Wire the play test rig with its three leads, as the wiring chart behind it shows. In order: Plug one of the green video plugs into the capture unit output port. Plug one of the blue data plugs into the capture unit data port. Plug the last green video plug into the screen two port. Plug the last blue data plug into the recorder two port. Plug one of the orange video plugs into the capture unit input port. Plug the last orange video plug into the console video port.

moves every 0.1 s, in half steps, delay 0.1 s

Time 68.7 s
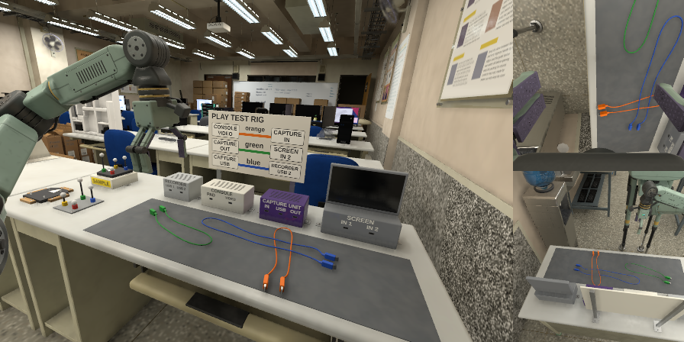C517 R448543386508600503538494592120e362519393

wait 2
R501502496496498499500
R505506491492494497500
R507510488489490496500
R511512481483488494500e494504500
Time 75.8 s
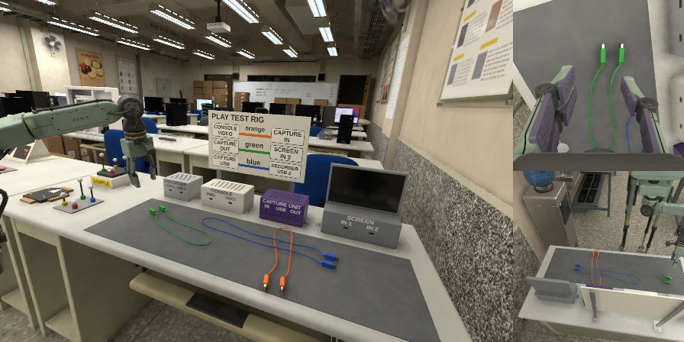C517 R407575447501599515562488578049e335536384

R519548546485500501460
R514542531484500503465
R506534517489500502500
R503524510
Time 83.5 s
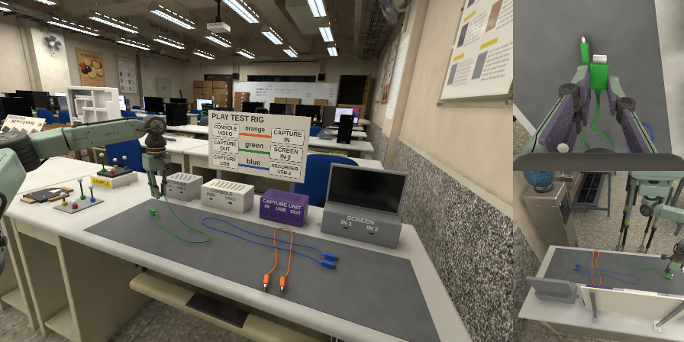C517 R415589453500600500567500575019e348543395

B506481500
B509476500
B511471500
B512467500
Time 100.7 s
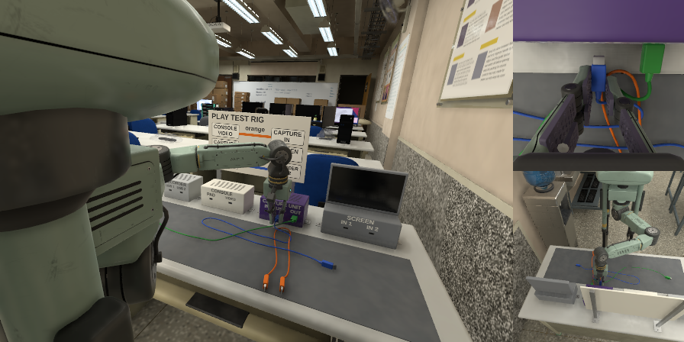C517 R525601437506599515593500464015e434548405

R503498510
R502500507
R502500507
R504500508
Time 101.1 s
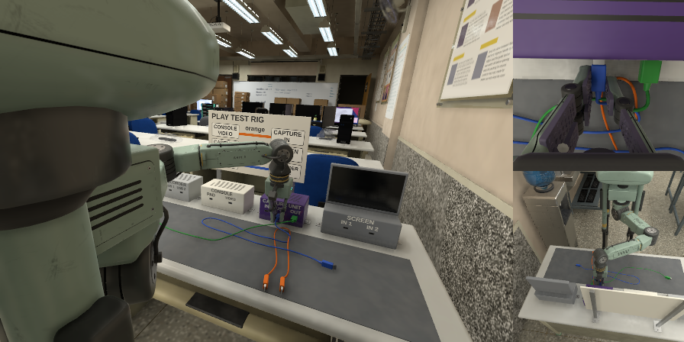C517 R526601438506599516593500464015e435548405

R504500512
R505500515
R506500517
R508500518
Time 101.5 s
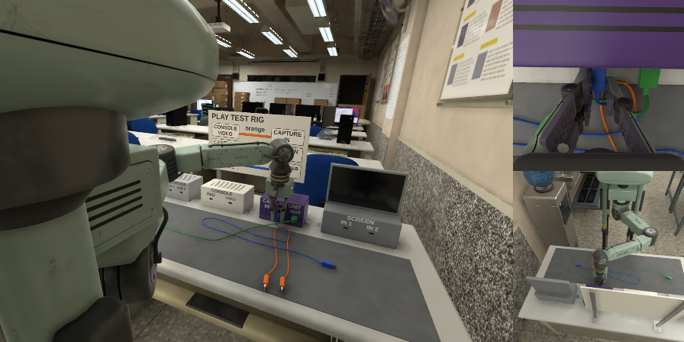C517 R526601440505599515593500464015e436548405

R506500517
hold
R503502510
R502502505
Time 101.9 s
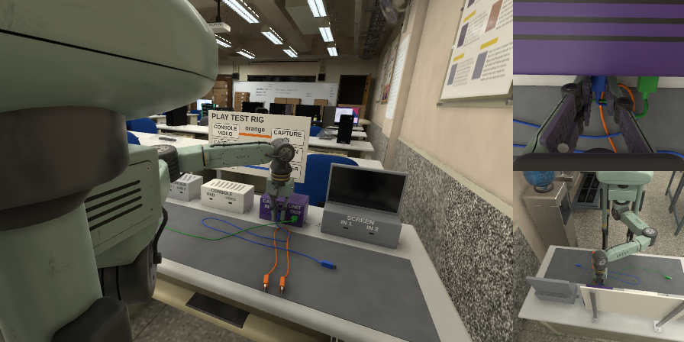C517 R527601441505599514593501464015e438549406

R500500500
R499500497
R499500497
R499500497
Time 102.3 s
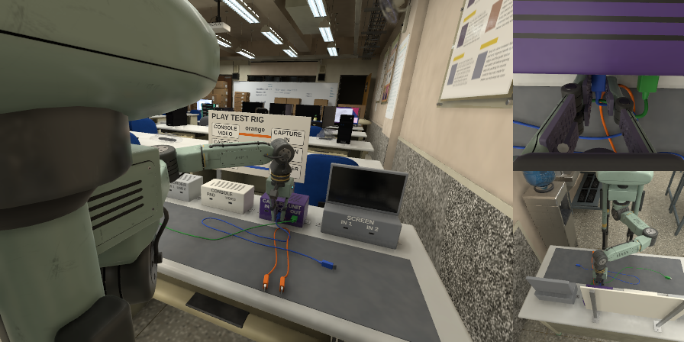C517 R527601441506599516593500464015e437549405

hold
hold
R499500497500500500513
hold
hold
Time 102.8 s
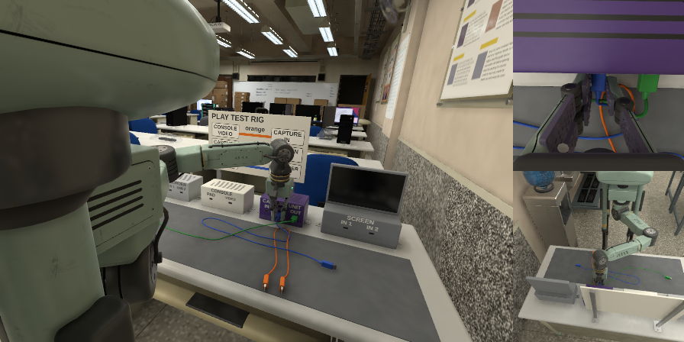C517 R526601440506599516593500464021e436549405

hold
hold
hold
R499496497
R499490497
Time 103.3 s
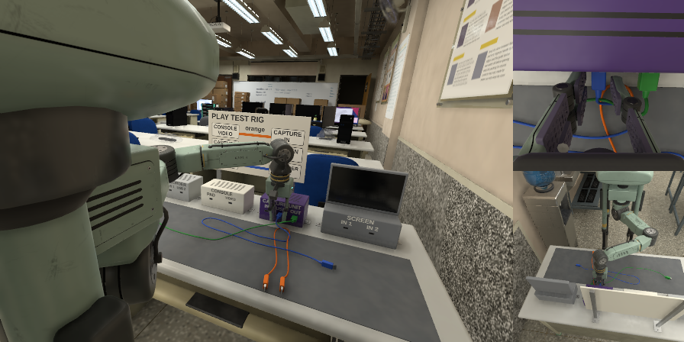C517 R526601440506599516593500464028e436549405

R498480495
R495466490e493478495
R489460490501498498500e488474493
R481464495501494498500e477482492
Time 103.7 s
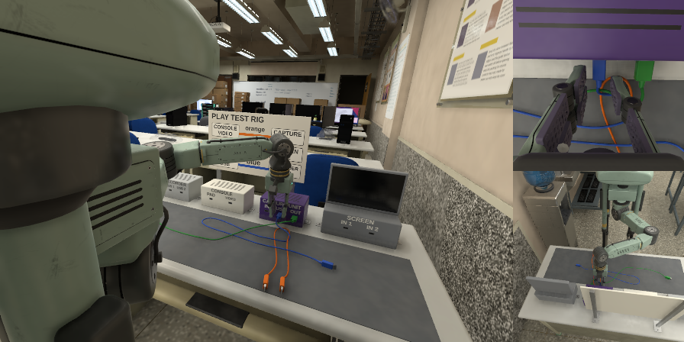C517 R525595439506598516593500464028e435546405

R459476502502488494472e458488487
R427484507505480491500
R400492510508472490500
R384496513510466489500
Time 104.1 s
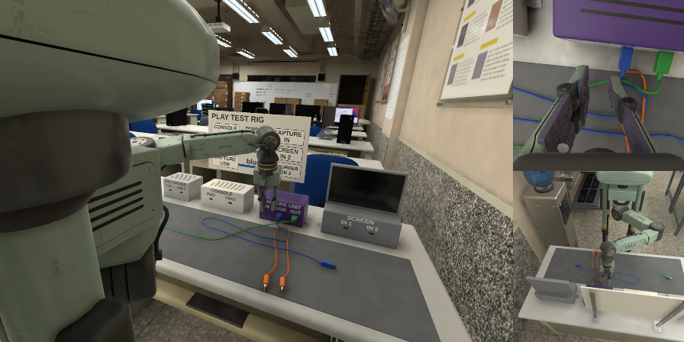C517 R510590440509597521597495478015e419544399

R376500512512462492500e387504441
R376500512509462493500e401500438
R374500513506462496500e412506438
R376502512501462496500e423508437
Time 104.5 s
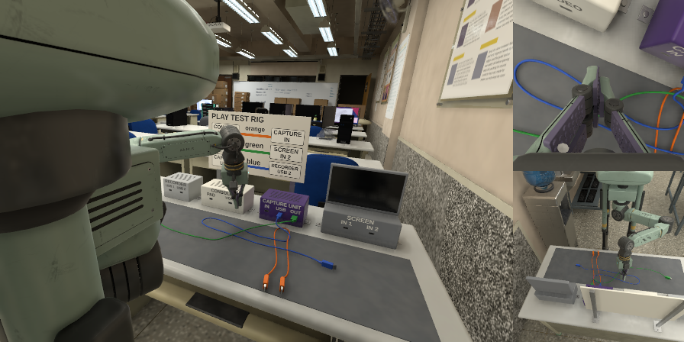C517 R486590442509595531599490502000e401545390

R372502512501462498500e432506436
R376500512501464498500e440506437
R372500512499462497500e446506438
R376500512496462499500e455504443
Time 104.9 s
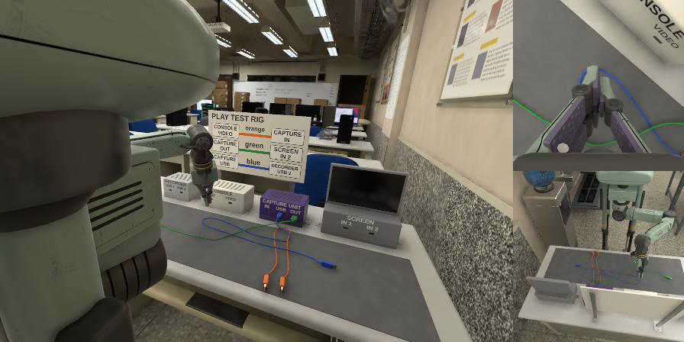C517 R459590445502594533594487530000e385547375

R372502511492460497500e462506448
R375500509487462495500e473500458
R377502510479464494500e486498476
R372504511470462493500e493500489
